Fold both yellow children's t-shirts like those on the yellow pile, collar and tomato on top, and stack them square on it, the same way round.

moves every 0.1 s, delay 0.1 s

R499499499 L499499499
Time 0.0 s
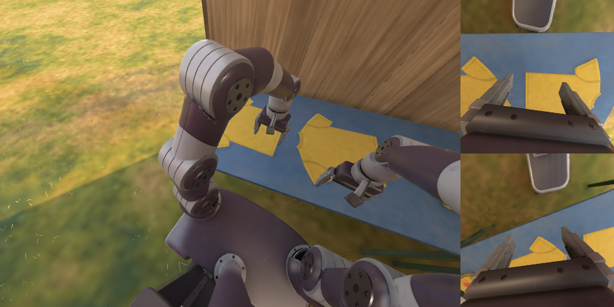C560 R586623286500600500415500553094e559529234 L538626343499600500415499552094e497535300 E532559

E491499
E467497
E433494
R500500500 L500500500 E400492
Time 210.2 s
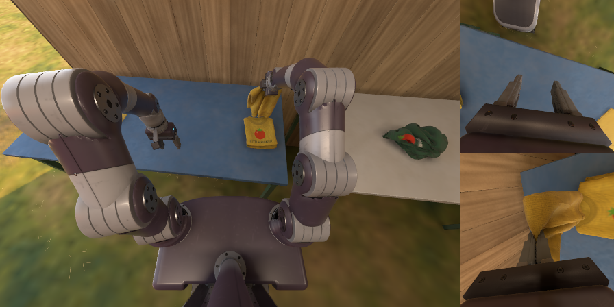C561 R546625416499571571502571429006e548552314 L437640336500600499400500500060e449537287 E500560

R500504515
R500503514501501501500
R500503513
R500502513501500500500
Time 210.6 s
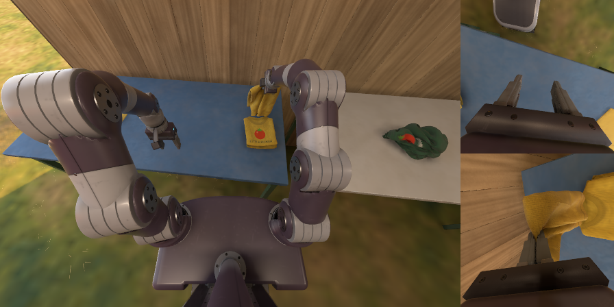C561 R546627422499571571501571429006e548557319 L437640336500600499400500500060e449537286 E500560

R500503513
R500504512
R500506507
R500508500
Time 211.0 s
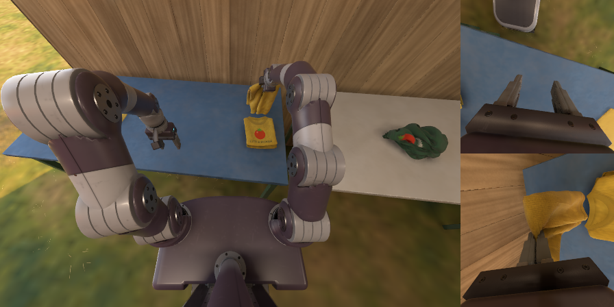C561 R546629428499571571501571429006e548562323 L437640336500600499400500500060e449537286 E500560

R500509496
R500509494
R501506487502500500500
R501502479502500500500
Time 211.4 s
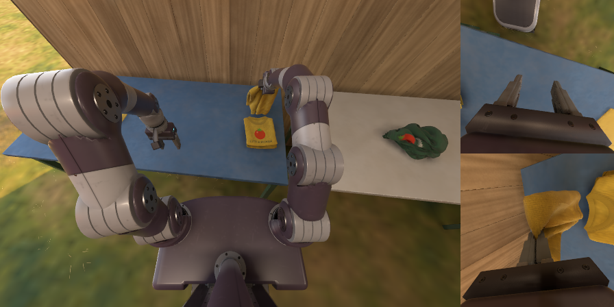C561 R546634426499570572501572430006e548562322 L437640336500600499400500500060e449537286 E500560

R501499475503500500500
R500500474503500500500
R500505474503500500500
R501508475503500500500
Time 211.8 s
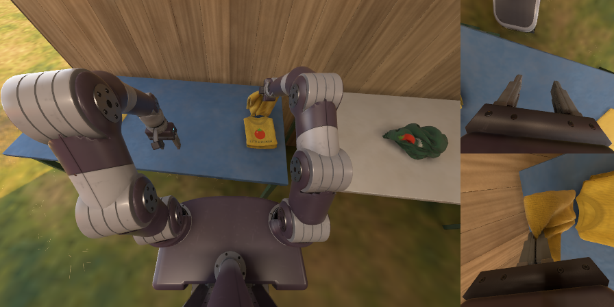C561 R546635415499566575501575434006e548556316 L437640336500600499400500500060e449537287 E500560

R501509475504500500500
R500509475504500500500
R500508478503500500500
R501508483503500500500
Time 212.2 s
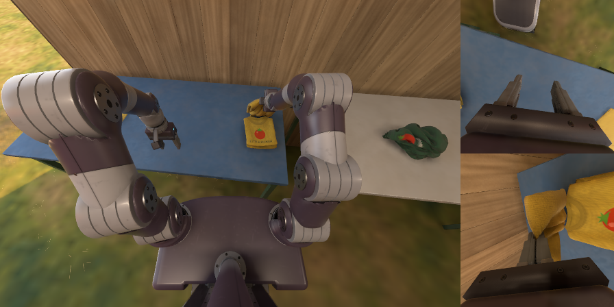C561 R546639406499563578501578437006e548553311 L437640337500600499400500500060e449537287 E500560

R501508485503500500500
R500508485502500500500
R500508485502500500500
R500507486503500500500
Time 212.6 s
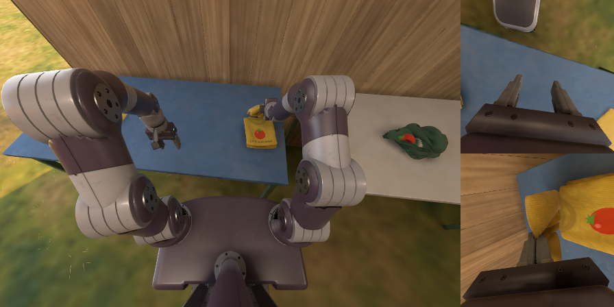C561 R546642400499560580501580440006e548554310 L437640337500600499400500500060e449537287 E500560

R501504491
hold
R500500499
hold
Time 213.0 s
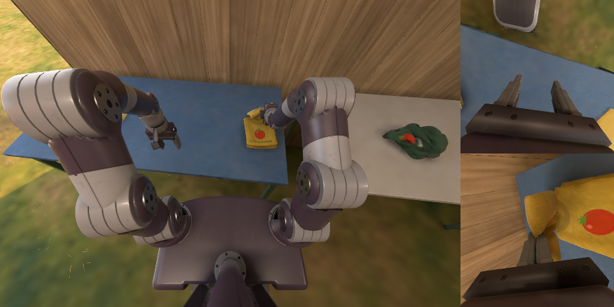C561 R546644397499558582501582442006e548554310 L437640337500600499400500500060e449537287 E500560

hold
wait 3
R500499498
R500503494501500500500
R500507489502500500500
